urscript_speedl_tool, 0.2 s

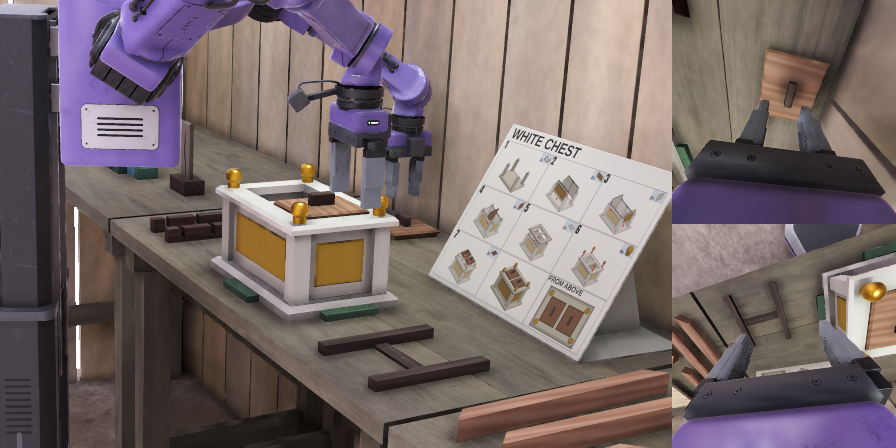R 44 365 1560, 1 100 0, -41 0 91, 94. L 158 509 2200, -1 100 -1, 88 1 47, 42. Base. Camera 1417, 1 26 97, 100 -5 0

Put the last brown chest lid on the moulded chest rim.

speedl(in_tool([0.000, 0.000, 0.000, 0.00, 0.00, 0.00]), a=5) # right
rq_move(0) # right
speedl(in_tool([0.011, 0.006, 0.035, 0.00, 0.00, 0.04]), a=5) # left
rq_move(142) # left
set_base([0.000, 0.000, 0.00])
